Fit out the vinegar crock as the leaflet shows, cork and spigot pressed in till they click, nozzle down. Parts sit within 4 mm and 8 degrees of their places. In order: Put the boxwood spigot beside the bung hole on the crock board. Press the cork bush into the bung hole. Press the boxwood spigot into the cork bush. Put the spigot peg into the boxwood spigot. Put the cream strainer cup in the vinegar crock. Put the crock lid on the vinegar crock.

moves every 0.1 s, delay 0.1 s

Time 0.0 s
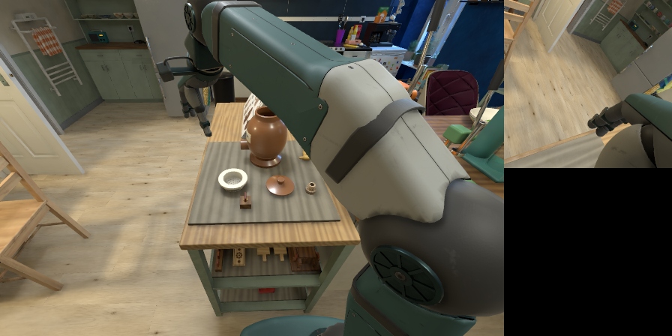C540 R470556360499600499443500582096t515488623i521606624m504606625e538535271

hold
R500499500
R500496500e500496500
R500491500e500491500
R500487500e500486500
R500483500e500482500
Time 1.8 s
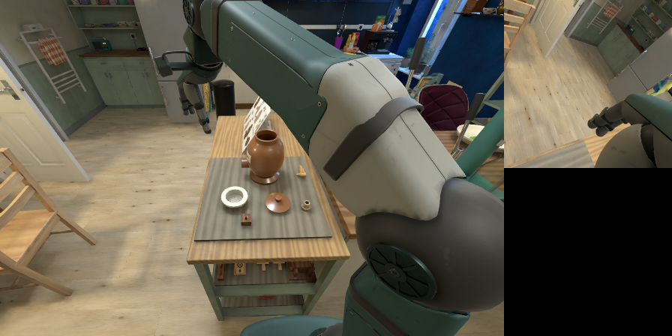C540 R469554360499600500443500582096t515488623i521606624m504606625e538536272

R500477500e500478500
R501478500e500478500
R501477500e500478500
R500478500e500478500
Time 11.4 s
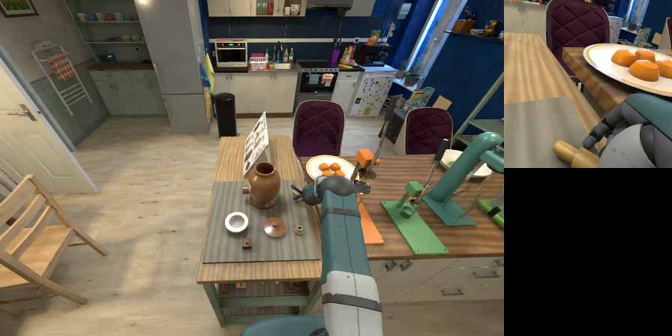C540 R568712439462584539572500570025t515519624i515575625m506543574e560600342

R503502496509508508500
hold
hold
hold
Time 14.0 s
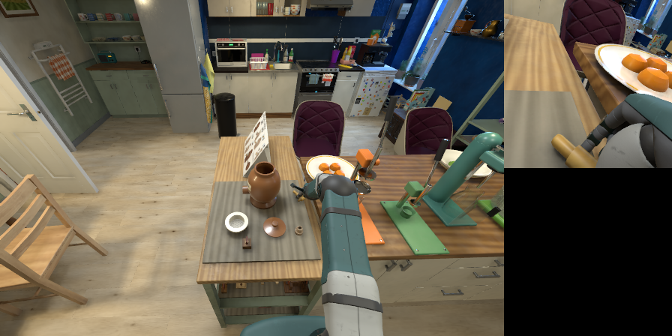C540 R570711438469592523561500579012t515528624i515568625m506543574e561600342

Rt502519494i503482495
Rm500500497
Rt502518494i502482494m500500497
Rm500500497
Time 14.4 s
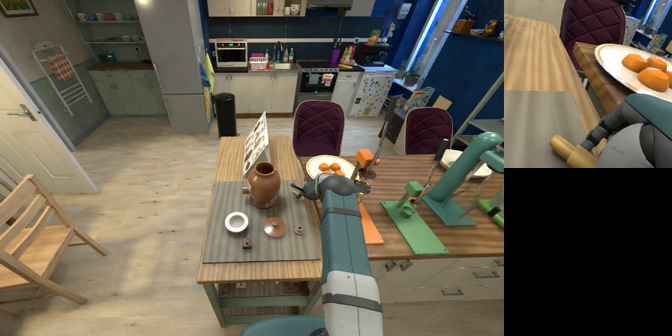C540 R570711438469592523561500579009t515531624i516566625m506543572e561600342

R500498500m500500497
R500491500m500500497
R500481499
R500472494501501501500m500500497
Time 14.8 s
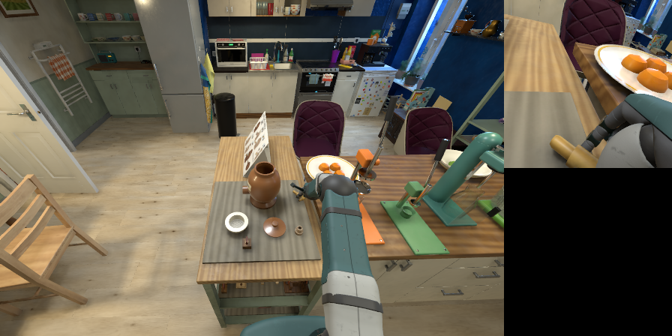C540 R570710438469592523561500579009t515531624i516566625m506543568e561599341

R500465488502503502500
R500458479504505503500
R500452471506506504500m500501498
R499449465507508506500
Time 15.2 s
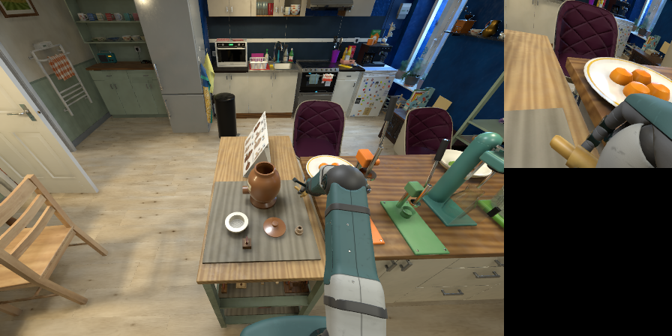C540 R570698435468591527563500578009t515531624i515566625m506543565e560585337

R498449463507508507500
R498451463507508507500
R498451463507508507500
R498451462508508507500
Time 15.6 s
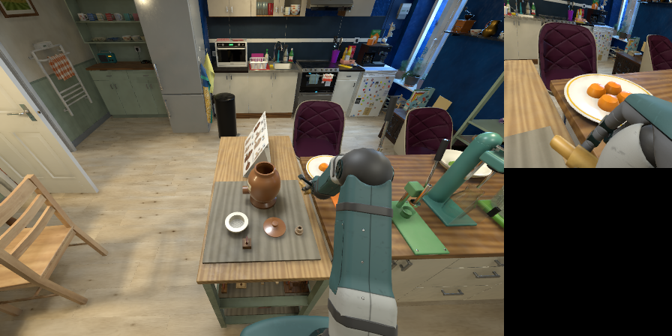C540 R570675420464584541572497569009t515531624i515566625m506544563e559564324

R498451462508508507500
R498452462508508508500
R497452462508508508500
R497453462508507508500
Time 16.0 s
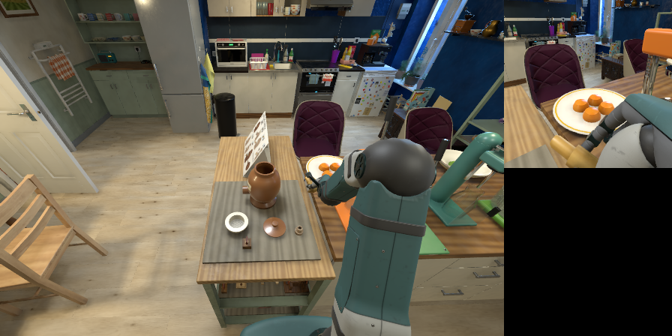C540 R569655405462574555580497560009t515531624i515566625m506544563e556548305

R498455464508507507500
R498463470507506506500
R498473478505504505500
R499485489
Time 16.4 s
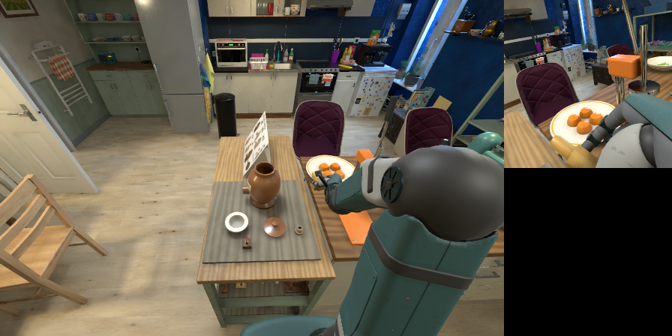C540 R569637391461564567586499551009t515531624i515566625m506544563e552538285

hold
Rt503517494m500501499
hold
hold
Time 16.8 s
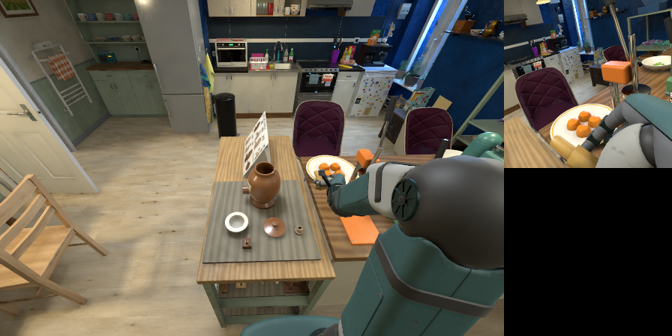C540 R568633388461562568587500550009t515531624i515566625m506545563e551537279

B500500504
B499500510
B499500519
B499500527
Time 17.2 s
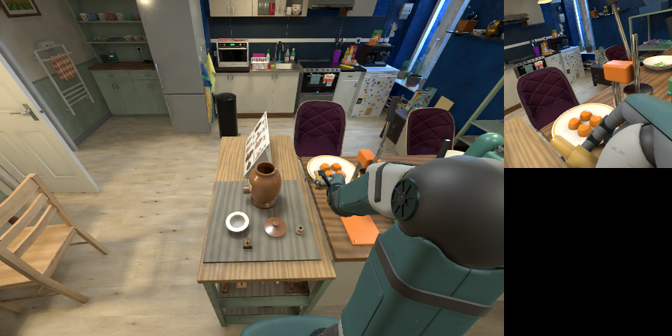C540 R568633388461562568587500550009t516531623i515566625m506545562e551537279

R499500499 B498500534
R499500500 B497500541
B497500548
B497500555
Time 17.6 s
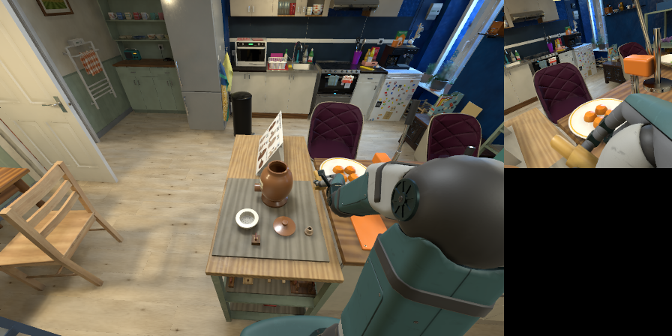C540 R568633388461562568587500550009t516531623i515566625m506545562e551537279

B497500561
R499500500 B496500566
B496500572
B495500576
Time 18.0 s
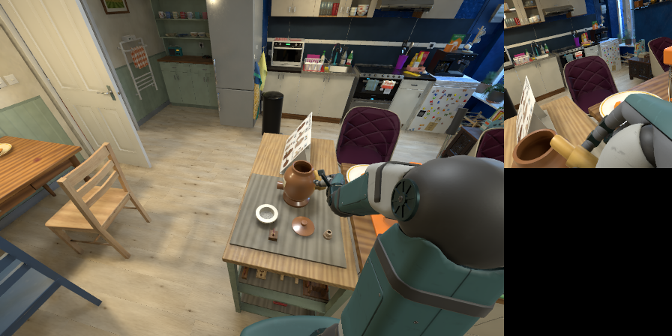C540 R568633388461562568587500550009t516531623i515566625m506545562e551537279

R500500500 B495500580
B495500583
B495500586
B495500588
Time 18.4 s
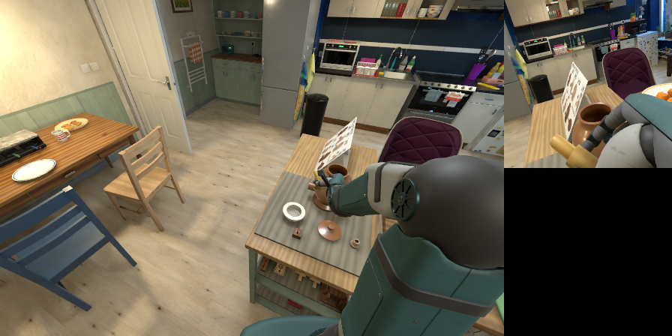C540 R568633388461562568587500550009t516531623i515566625m506545562e550537279

B495499589
B495499590
B495499589
B495499588
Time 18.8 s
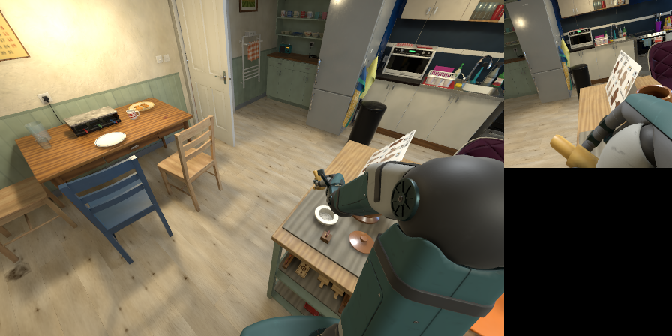C540 R568633388461562568587500550009t516531623i515566625m506545562e550537279

B495499587
B495499584
B495499581
B495500577
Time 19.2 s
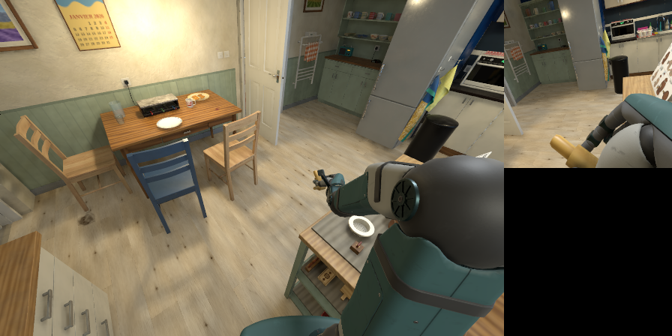C540 R568633388461562568587500550009t516531623i515566625m506545562e551537279

B496500573
Rt503517495 B496500568
B497500563
B497500557
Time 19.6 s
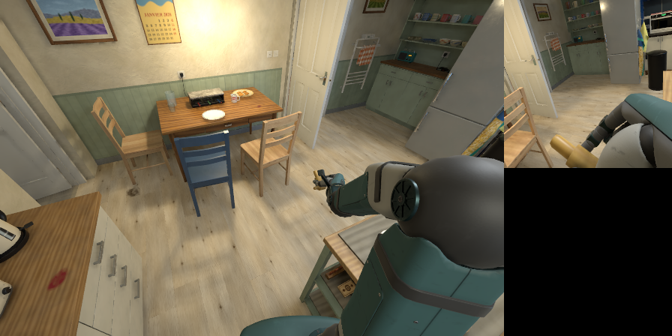C540 R568633388461562568587500550009t516531624i515566625m506545562e551537279

B497500551
R501500500 B497500543
B498500536
B498500529
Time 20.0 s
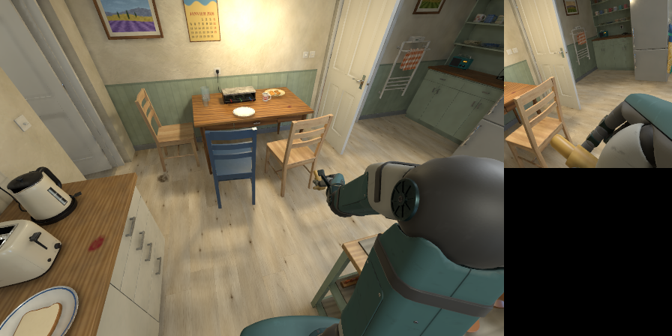C540 R568633388461562568587500550010t516531624i515565625m506545562e551537279

B499500522
B499500513
R501500500 B500500505
hold
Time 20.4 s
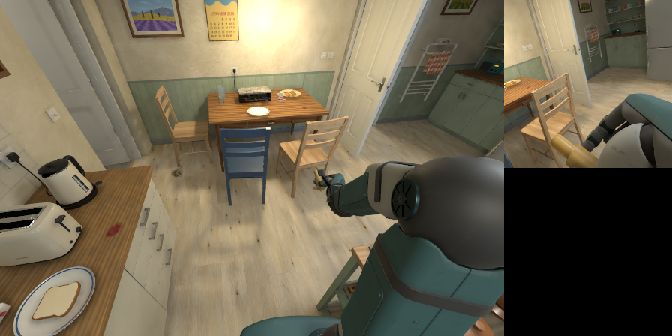C540 R568633388461562568587500550010t516531624i515565625m506545562e551537280

hold
hold
hold
B503500502
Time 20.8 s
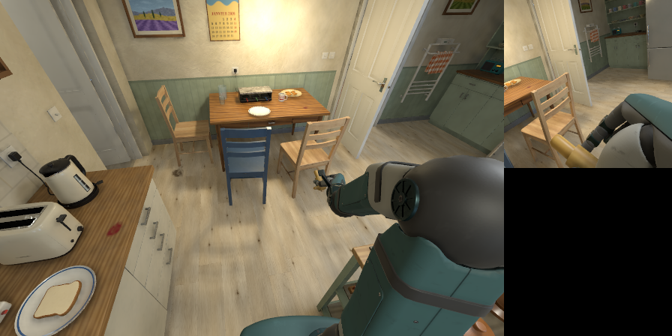C540 R568633388461562568587500550010t516531624i515565625m506545562e551537280

B512500507
B524500515
B537501523
B549501530
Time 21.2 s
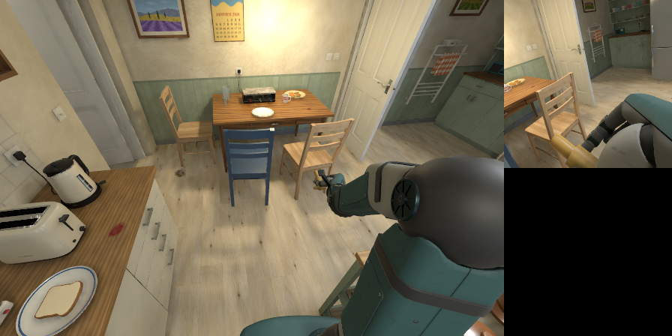C540 R568632388461561569587500550010t516531624i515565625m506545562e551537281

B558502535
B564502538
R499500501 B567503541
B568502540
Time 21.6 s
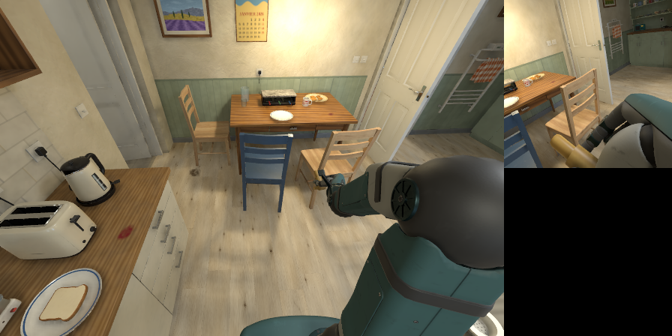C540 R568633388461562568587500550010t516531624i515565625m506545562e551537280

R499500500 B565502539
B559502535
B551502532
B541501524
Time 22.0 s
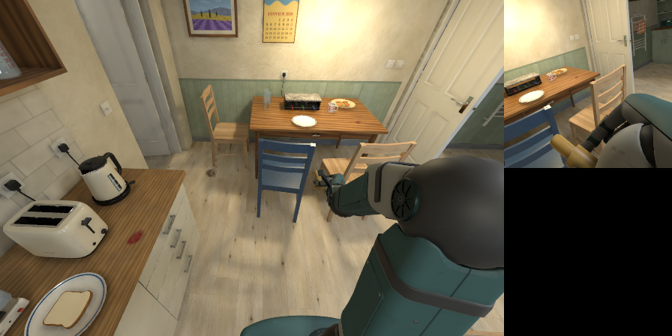C540 R568633387461562568587500550010t516531624i515565625m506545562e551537279

B529501516
R501499498 B515500508
B506500501
B504500495
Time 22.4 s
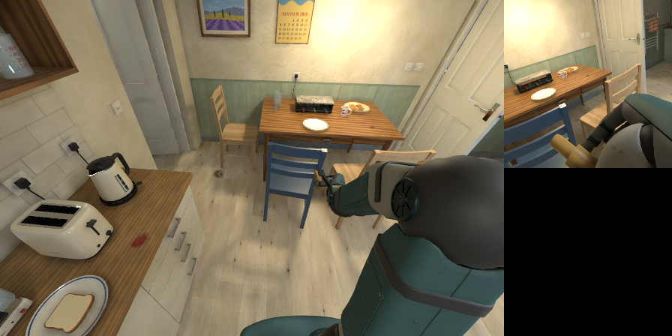C540 R568633387461562568587500550010t516531624i515565625m506545562e551537279

B508500490
B514500484
B519500478
R501500501500500500500 B524500472
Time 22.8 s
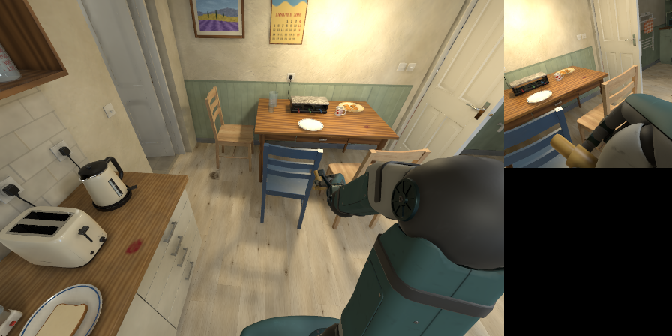C540 R568633388461562568587500550010t516531624i515565625m506545562e551537278

B528499467
B533499462
R501501501 B537499458
B542499453
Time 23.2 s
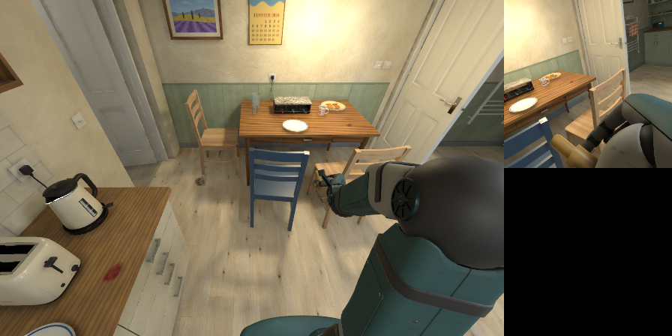C540 R568633388461562568587500550010t516531624i515565625m506545562e551537278

B545498447
B549498443
B553497440
B557497436
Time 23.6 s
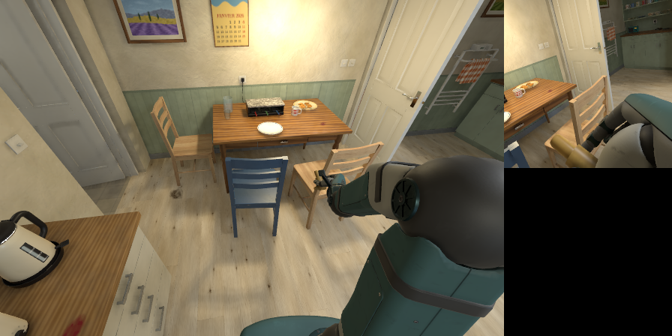C540 R569633388461562568587500550010t516531624i515565625m506545562e551537277

R501500501 B561496431
B564496428
B566495425
B568495423
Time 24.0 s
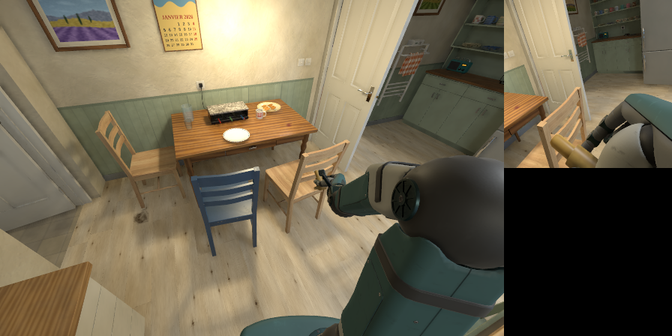C540 R569633388461562568587500549010t516531624i515565625m506545562e551537276

B571495421
B573494419
B575494415
R502501500 B577494415
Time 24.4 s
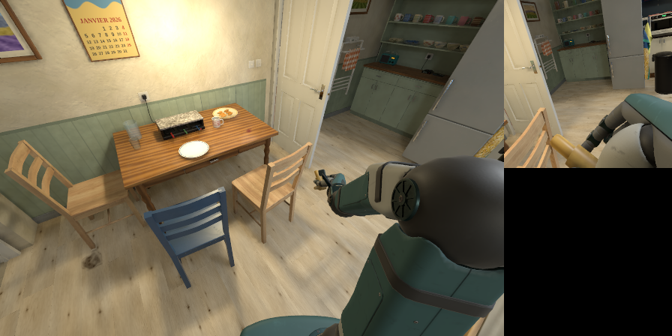C540 R569633388461562568587500549010t516531624i515565625m506545562e551537276

B578494414
B579493411
B579493411
B580493412
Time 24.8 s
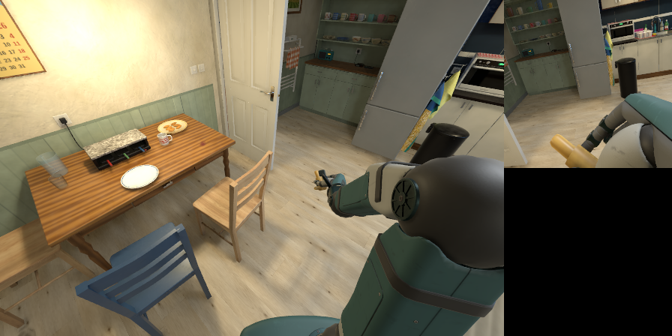C540 R569633388461562568587500549010t516531624i515565625m506545562e552537279

Rt502516495i503481494 B580493412
R501499500500500500500 B580493411
B580493411
R502500500 B579493413
